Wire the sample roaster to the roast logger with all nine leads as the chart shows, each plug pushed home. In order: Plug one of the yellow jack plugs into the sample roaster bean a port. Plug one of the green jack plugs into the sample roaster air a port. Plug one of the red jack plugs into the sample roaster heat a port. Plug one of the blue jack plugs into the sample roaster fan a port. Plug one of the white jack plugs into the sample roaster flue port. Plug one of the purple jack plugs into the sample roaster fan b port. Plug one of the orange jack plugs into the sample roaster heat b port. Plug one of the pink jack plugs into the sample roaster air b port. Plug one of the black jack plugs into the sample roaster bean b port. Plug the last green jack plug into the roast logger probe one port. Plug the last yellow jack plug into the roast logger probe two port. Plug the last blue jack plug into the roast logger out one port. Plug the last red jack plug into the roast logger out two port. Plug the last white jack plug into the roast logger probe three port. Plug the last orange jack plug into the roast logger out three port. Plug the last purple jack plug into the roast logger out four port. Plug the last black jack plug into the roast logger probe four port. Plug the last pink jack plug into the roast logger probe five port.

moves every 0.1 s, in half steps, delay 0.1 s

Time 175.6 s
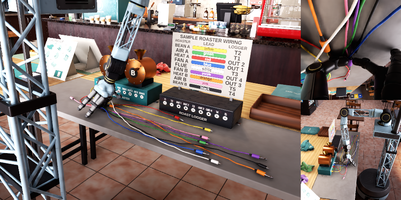C521 R434646593461591514450491414009t500481657i530616664m500513659r470617664e494472578

Rt500507497i500494504m500491496
Ri500493504r500503497
Rt500508497i500493505m500490495r500504497
Rt500509496i500492505m500489494r500504497
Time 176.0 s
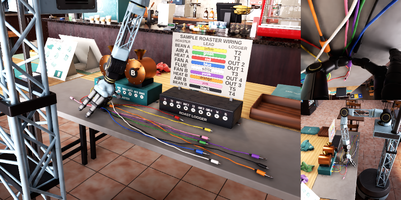C521 R434646593461591513450491414008t500481657i530613666m500512659r470609669e495472577

Ri500492505m500488494r500503498
Rt500510495i500492505m500487493
Ri500492505r500502498
Rt500511495i500492505m500486492r500501499
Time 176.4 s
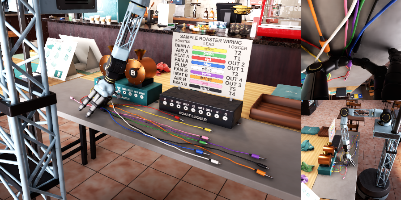C521 R434646593461591513450491414007t500482658i530612667m500512659r470609669e495472577

Rm500485491
R498496499t500512494m500484491
R498482499i500492505m500483490
R498462499t500513493i500492505
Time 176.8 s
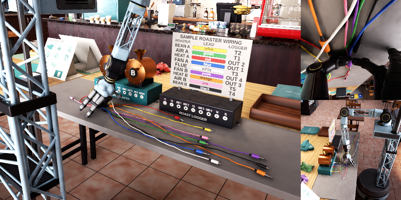C521 R434646593461591513450490414007t500482658i530610668m500512659r470606671e495472577

R500438500t500514493i500494503m500481489
R507436504499510502500t500512493i500494503m500483490r500503498
R518458513495526504500t500509495i500493503m500487493r500502499
R526482518490542508500t500510494i500494503m500486492
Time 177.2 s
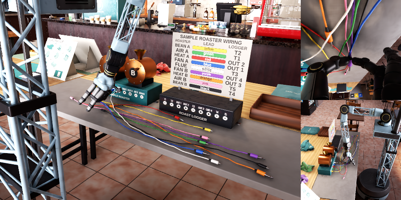C521 R434637593461591514449491414007t500483659i530602673m500512660r470606671e494461578

R530492520488550512500t500511494m500484491
R528492519487554513500t500512493m500482489
R526492515489554514500t500514492m500479487
R523492516491556515500t500515491m500477486
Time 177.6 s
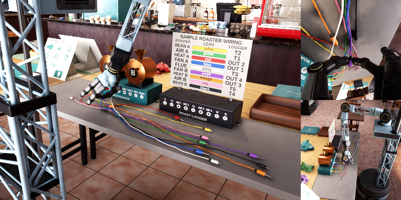C521 R439633597461590520424481437007t500483659i530595676m500513660r470608670e503461570

R522494513492556514500t500516490m500476484e547516453
R521494515494554515500e545520452
R521496515495554516500e542524453
R521496515499554518500e539526454
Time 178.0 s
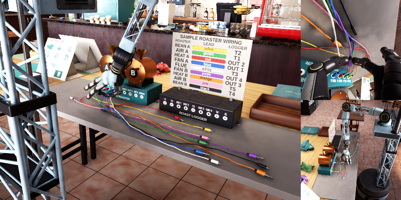C521 R444631600462588530409470472006t500483659i530595676m500512661r470608670e512464561

R521496515499556518500e540526452
R522498513501556517500
R521498515501554517500
R522500518504554516500
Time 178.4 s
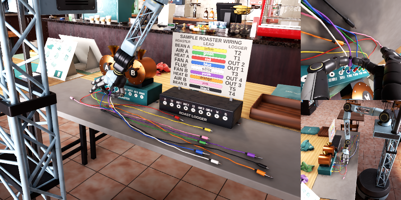C521 R448631604466584543409458509006t500483659i530595676m500512661r470608670e520469552

R524506522507554516500
R523514523508550514500e527566446
R524522526507540511500e519564456
R520524528505526508500e511552469
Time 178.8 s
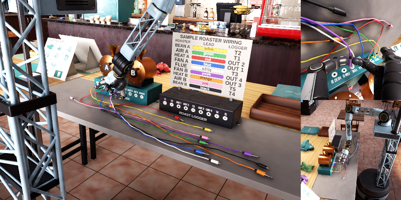C521 R453632608475579556424448539006t500483659i530595676m500512661r470608670e526479542

R515522525
R512512519t500515491i500499500m500478486
Rt500511493i500497501m500483490r500498501
R501500503t500508495i500497501m500488493
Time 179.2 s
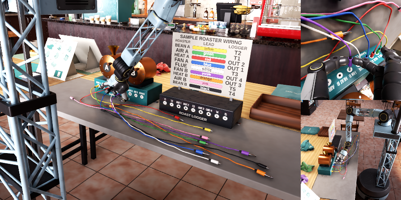C521 R457636613479577560430445546006t500483659i530595676m500512661r470608670e527486538

Ri500499500r500499500
Ri500501500r500498501
Rr500497502
Rr500495502
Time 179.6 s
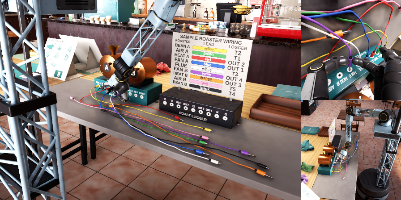C521 R457636614479577560430445546006t500483659i530593677m500513661r470605672e527486538

hold
hold
R502500504492492505500r500496502
R505500508482484510500i500501500r500494503
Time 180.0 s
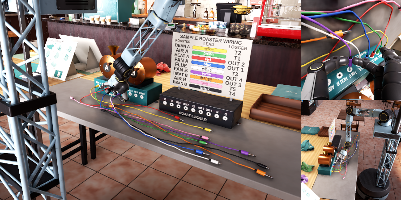C521 R457636614479577560430445546006t500483659i530594677m500513661r470600674e527486538

R511498513481482512500t500509495m500487493r500495502
R511498513482484510500t500510494m500485491
R510498511489490507500i500499500m500486491r500498501
R509498512i500500499m500485491
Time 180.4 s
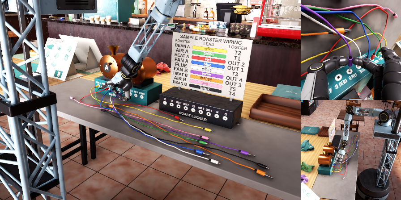C521 R458636616467581548429445544006t500483659i530595677m500512661r470594676e526481540

R506500513i500499500m500486491
R506500513t500508495m500488493
R504500509
Rr500501499
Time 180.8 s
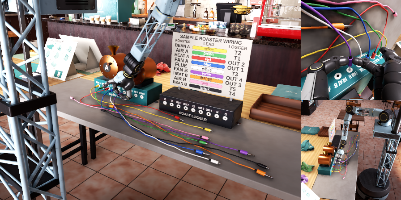C521 R460636618466582546429445544006t500483659i530594677m500512661r470594677e526481541

hold
hold
hold
R502500501t500509495i500501500m500486492
R502498504
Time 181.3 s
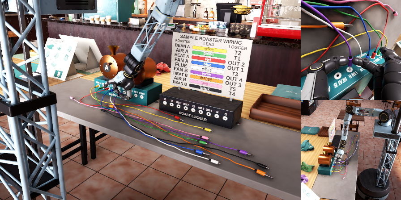C521 R460636618466582546429445544006t500483659i530594677m500512661r470594676e526481541

R505498508m500486491
R506500510t500510494
R509500512t500511493m500483489
R510498515t500513492m500480488
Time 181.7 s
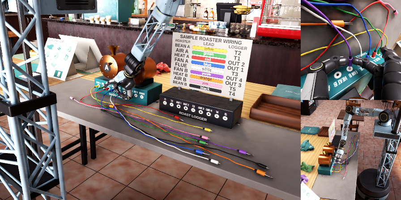C521 R460636619466582546429445544006t500483659i530595677m500512661r470594676e526481541

Rt500515491m500478486
Rt500517489m500476483
R502500504t500518488m500473481
Rt500519487m500472480
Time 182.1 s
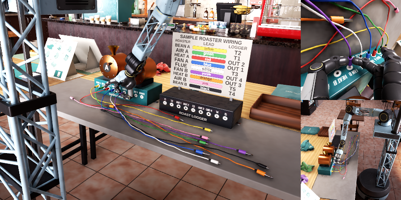C521 R461636621466582546429445545006t500483659i530595677m500512661r470595676e526481541

hold
hold
R501500503t500510494m500485491
Rt500500499m500499500
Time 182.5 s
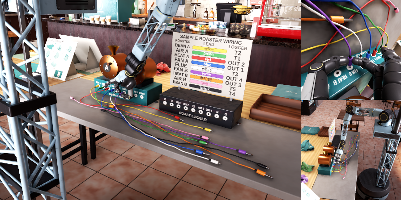C521 R461636621466582546429445545006t500483659i530595677m500512660r470595676e526481541

R500500500t500499500m500501500
Rt500499500
Rt500498500m500502500
R498502499m500502500
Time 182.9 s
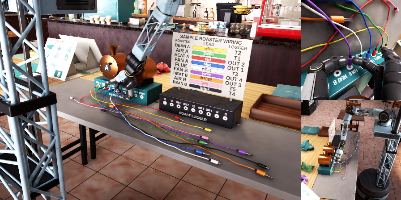C521 R461636621466582547429445544008t500482659i530595677m500513661r470595676e526481541

R497504498508506498500t500495500i500502499m500505500r500502499
R496504495516512493500i500515491m500505500r500514492
R493504491520514491500t500498499i500521488r500521488
R491504492522514490500t500500499i500520487e509544470
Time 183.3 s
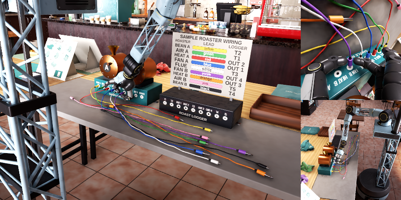C521 R461636620471579553430444544016t500478659i530602673m500517661r470602672e527483540

R491506492521514492500t500501499i500515489r500513492e510552464
R492504493521514492500i500510492r500510492e509550466
R496502495513510494500t500501500i500507494m500500499r500508493e503536479
R497502498
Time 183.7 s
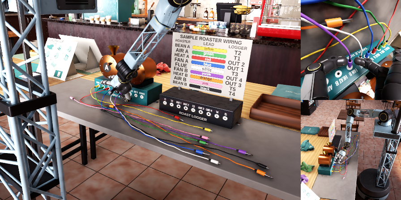C521 R459637619480572566430442543017t500479658i530623659m500519661r470620661e528492534

R500500500503502499500
Rt500502500i500503497m500498500r500502499
Rt500505500m500495500
hold
